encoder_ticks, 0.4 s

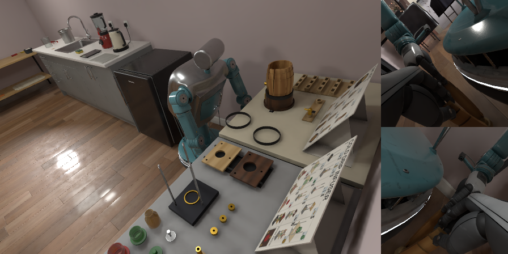R joints 45 9 -110 38 16 23 8, 291 -20 197, 3 21 -98, 0 98 21, 2, tips 16 37 123, 24 55 126, 7 55 125. L joints 45 14 -111 37 19 30 6, 290 66 195, 3 -23 -97, -2 97 -24, 3, tips 15 -37 124, 24 -54 125, 6 -55 125. Torso joints 23. Base. Camera 1160 -919 1575, -65 47 -60, 69 69 -21
2562,2152,801,2477,2226,2308,2145,2,16,37,123,24,55,126,7,55,125,2559,2206,785,2467,2267,2390,2118,3,15,-37,124,24,-54,125,6,-55,125,23,0,0,2048

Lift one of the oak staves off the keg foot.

2568,2168,785,2479,2224,2330,2169,0,26,86,90,15,23,106,3,27,105,2560,2178,769,2439,2263,2399,2154,0,23,-85,92,16,-23,105,4,-29,107,23,0,0,2048
